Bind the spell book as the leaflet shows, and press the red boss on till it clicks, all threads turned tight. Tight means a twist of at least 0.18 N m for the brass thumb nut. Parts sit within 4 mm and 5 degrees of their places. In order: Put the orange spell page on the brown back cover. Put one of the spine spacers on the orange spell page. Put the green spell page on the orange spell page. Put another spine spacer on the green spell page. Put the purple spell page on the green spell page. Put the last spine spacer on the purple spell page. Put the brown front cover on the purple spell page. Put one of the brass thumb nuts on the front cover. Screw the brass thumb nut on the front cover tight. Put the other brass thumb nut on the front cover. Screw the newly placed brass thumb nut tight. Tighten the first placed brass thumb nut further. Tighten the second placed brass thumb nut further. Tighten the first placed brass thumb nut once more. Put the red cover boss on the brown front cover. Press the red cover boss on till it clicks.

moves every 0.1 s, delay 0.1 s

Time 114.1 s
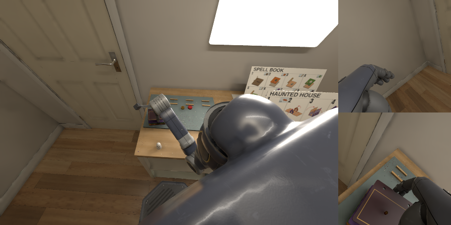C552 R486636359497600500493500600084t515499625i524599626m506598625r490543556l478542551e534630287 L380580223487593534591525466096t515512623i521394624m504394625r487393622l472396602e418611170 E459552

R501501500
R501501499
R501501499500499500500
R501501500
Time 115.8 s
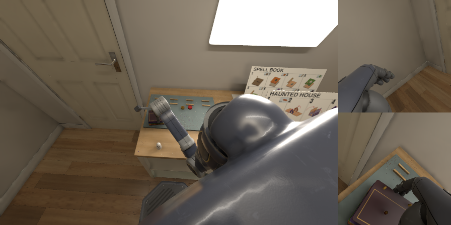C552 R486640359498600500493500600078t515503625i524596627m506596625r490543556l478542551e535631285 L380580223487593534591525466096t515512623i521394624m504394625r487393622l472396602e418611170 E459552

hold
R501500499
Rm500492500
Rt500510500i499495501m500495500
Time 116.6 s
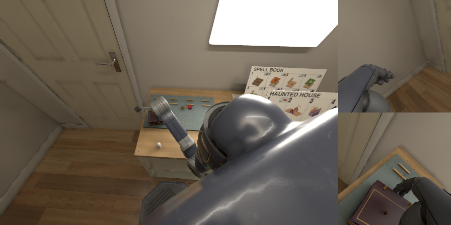C552 R486640359498600500493500600084t515499625i524598625m506598625r490543556l478542551e535631284 L380580223487593534591525466096t515512623i521394624m504394625r487393622l472396602e418611170 E459552

Rt500491499m500507500r500499505l501499504
Ri500505499r500498506l500499504
Rt500494499m500503500r500499503l500499503
Rr500498504l501499505
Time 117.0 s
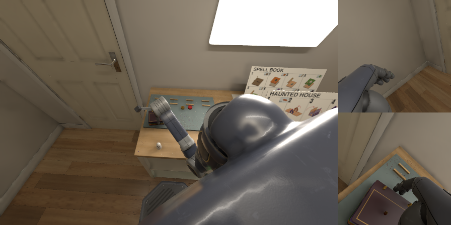C552 R486640359498600500493500600096t515490624i524604625m506605625r490541561l478540555e535631284 L380580223487593534591525466096t515512623i521394624m504394625r487393622l472396602e418611170 E459552

Rr500498503l501499504
Rl501499504
Rr500500502
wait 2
R501496500r500501501
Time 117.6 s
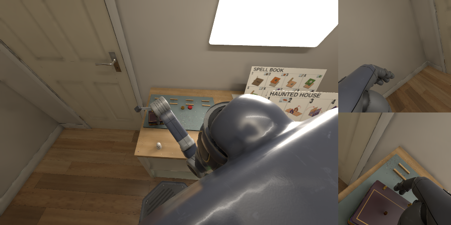C552 R486640359498600500493500600096t515489623i524604625m506605625r491540565l479539559e535631284 L380580223487593534591525466096t515512623i521394624m504394625r487393622l472396602e418611170 E459552

R501491500
R501486499
R501483499
R501481500
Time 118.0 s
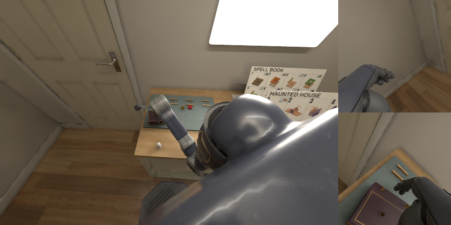C552 R486636359497600500493500600096t515489623i524604625m506605625r491540566l479539560e534630289 L380580223487593534591525466096t515512623i521394624m504394625r487393622l472396602e418611170 E459552

R501483500
R501489500
hold
hold
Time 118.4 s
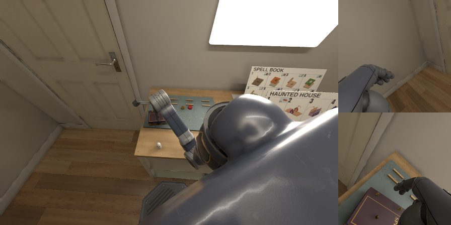C552 R486630359497600500493500600096t515489623i524604625m506605625r491540566l479539560e533629293 L380580223487593534591525466096t515512623i521394624m504394625r487393622l472396602e418611170 E459552

hold
R508497502507495502500t500507501i500489501m500491500
R516494506514490504500t500511501i500485501m500487500
R525493509521485504500t500513500i500487500m500488500
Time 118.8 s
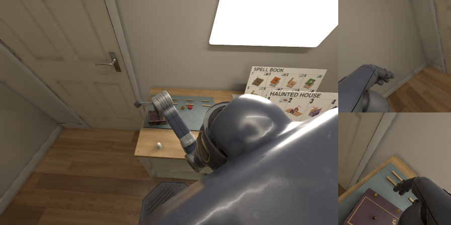C552 R489629360495599510485490598085t515495625i524595626m506597625r491540566l479539560e535631284 L380580223487593534591525466096t515512623i521394624m504394625r487393622l472396602e418611170 E459552

R532495512525482503500t500511500i500489500m500488500
R538499517522480500500t500511500i500488500m500488500
R542501521517479496500t500513500i500488500m500488500
R545505525508478492500t500512500i500489500m500488500
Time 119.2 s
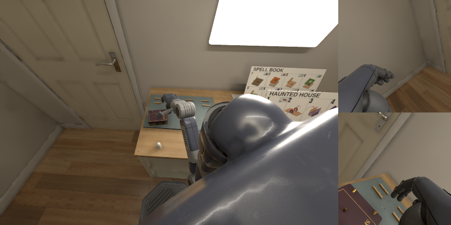C552 R504627369488592537458462582056t515510625i524580626m506583625r491540566l479539560e532631265 L380580223487593534591525466096t515512623i521394624m504394625r487393622l472396602e418611171 E459552

R545509528497475488500t500510500i500495500m500495500
R541513527486475487500t500503500i500496500m500495500
R535516524479478487500t500502500m500497500e529488576
R527518518479483490500m500499500
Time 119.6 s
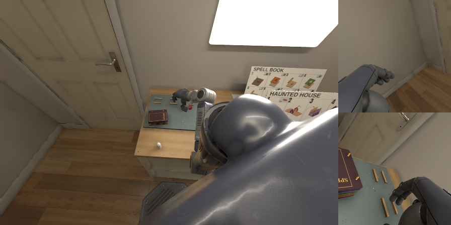C552 R522634378495598517426485566041t515518625i524574625m506575625r491540566l479539560e540629292 L380580223487593534591525466096t515512623i521394624m504394625r487393622l472396602e417611170 E459552

R519519511484488493500t500506499i500496499m500497499r499500499l500500499
R510514505491493496500t500502500i500499500m500499500r499500500l500501500
R504505501496497498500t500507499i500497500m500496500r500500499l500501499
R501500500t500499500i500502500m500500501r500500501l500500501
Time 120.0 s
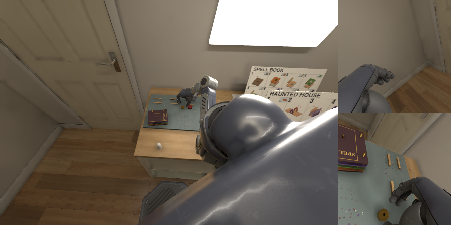C552 R528640381500600500418500557035t515522624i524571625m506573625r490540565l479539559e545625303 L380580223487593534591525466096t515512623i521394624m504394625r487393622l472396602e418611170 E459552

Ri500502500
hold
Rm500501500
R500500499
hold
R500499499
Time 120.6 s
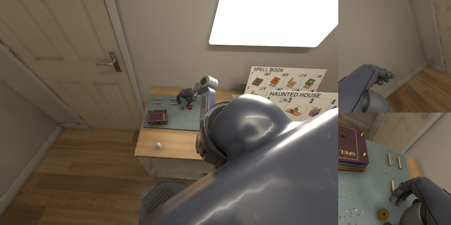C552 R528640381500600500418500557037t515521624i524573625m506573625r490540566l479539560e545625303 L380580223487593534591525466096t515512623i521394624m504394625r487393622l472396602e418611170 E459552

R500499499
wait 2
R500510499
R501518499
R501517499501500500500
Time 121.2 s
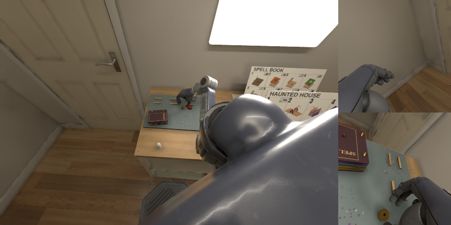C552 R528643381500600500418500557037t515521624i524573625m506573625r490540566l479539560e544626301 L380580223487593534591525466096t515512623i521394624m504394625r487393622l472396602e418611170 E459552

R501511499
R501507499
R501504500
R500502500
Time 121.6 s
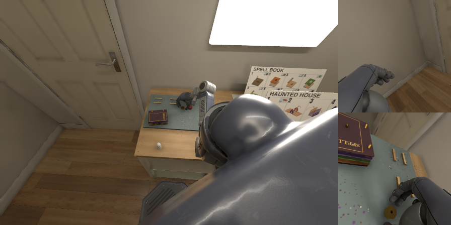C552 R528647381500600500418500557037t515521624i524573625m506573625r490540566l479539560e544627299 L380580223487593534591525466096t515512623i521394624m504394625r487393622l472396602e418611170 E459552

R500500499
hold
hold
Rt500503500i500496500m500495500
Rt500504500i500495500
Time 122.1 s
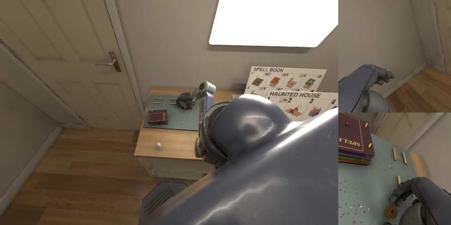C552 R528648381500600501418500557037t515521624i524573625m506573625r490540566l479539560e544627299 L380580223487593534591525466096t515512623i521394624m504394625r487393622l472396602e418611170 E459552

Rt500504500m500495500
Rt500504500i500495500m500495500
Ri500495500m500495500
Rt500503500i500495500m500495500
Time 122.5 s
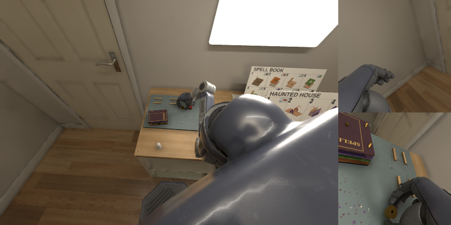C552 R528648381500600501418500557026t515525624i524567625m506567626r490540566l479539560e544627299 L380580223487593534591525466096t515512623i521394624m504394625r487393622l472396602e418611170 E459552

Rt500503500i500495500m500494500
Rt500503500i500495500m500495500
Rt500501500i500497500m500494500
Rt500502499m500499499
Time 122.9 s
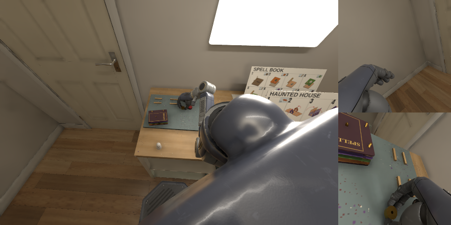C552 R528648381500600501418500557019t515527624i524562626m506561626r490540566l479539560e544627299 L380580223487593534591525466096t515512623i521394624m504394625r487393622l472396602e418611170 E459552

Rt500508498i499497499m500497498r500500498l500500498
Rt501514496i499495498m500496497r500500497l501500497
Rt501515496i499494497m499494497
Ri499493498r500500497l501501497
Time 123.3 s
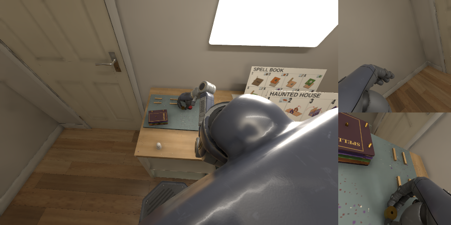C552 R528648381500600501418500557017t515528624i524562625m507560625r490540564l479539558e544627299 L380580223487593534591525466096t515512623i521394624m504394625r487393622l472396602e418611170 E459552

Rm499493498r500500497
Rm500494498l501500498
Rr500500497l500500498
hold
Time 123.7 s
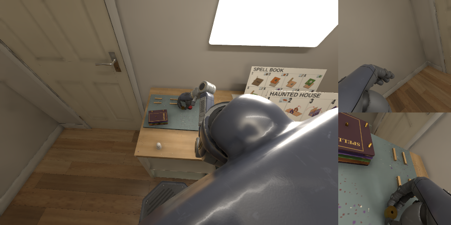C552 R528648381500600501418500557016t515529624i524562626m506559625r490540561l479540555e544627299 L380580223487593534591525466096t515512623i521394624m504394625r487393622l472396602e418611170 E459552

R501497499r500501497l500500498
R501495499
R501491500r500501498l500501498
R500488500
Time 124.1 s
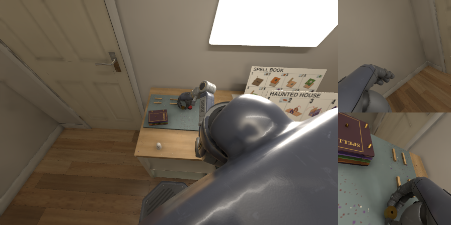C552 R528646381500600500418500557016t515529624i524561626m506560625r490541558l479540553e544626300 L380580223487593534591525466096t515512623i521394624m504394625r487393622l472396602e418611170 E459552

R500482499
R500477499r500501499l500501499
R501474500
R501475499
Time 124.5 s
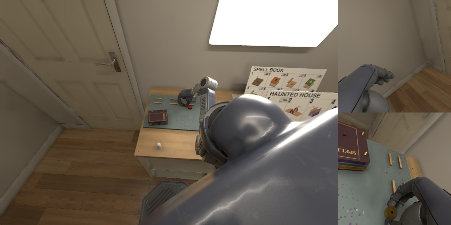C552 R528638381500600501418500557016t515529624i524561626m506560625r490542557l478541552e545625304 L380580223487593534591525466096t515512623i521394624m504394625r487393622l472396602e418611170 E459552

R500484499r499501499
hold
hold
hold
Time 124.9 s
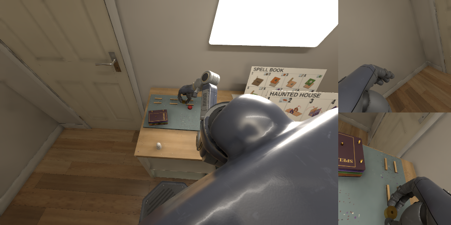C552 R528633381500600501418500557016t515529624i524561626m506560625r490542556l478542551e546624306 L380580223487593534591525466096t515512623i521394624m504394625r487393622l472396602e418611170 E459552

Lt505497501i500497499m500499500
Lt534476501i501487494m500492499r500497499
Lt557446489i503478488m500478495r499488496l498496497
Lt554420469i505468477m500465486r497475488l494493495
Lt517411453i505474479m500468483r496472484l491487489
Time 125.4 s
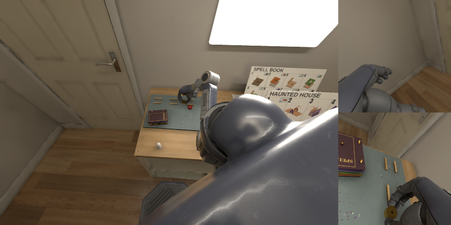C552 R528633381500600501418500557016t515529624i524561626m506560625r490542556l478542551e546624306 L380580223487593534591525466077t572465614i524374614m504372621r486381617l470394601e418611170 E459552

Rt502513497i498492497r500501500 Lt486432460m500479486r497480486l490484486
Li501494494m500489491r498489491l493488489
Lt490489492i499502501m500496497r499496496l497494494
Lt496505505i493522517m500519512r500507506l499499498
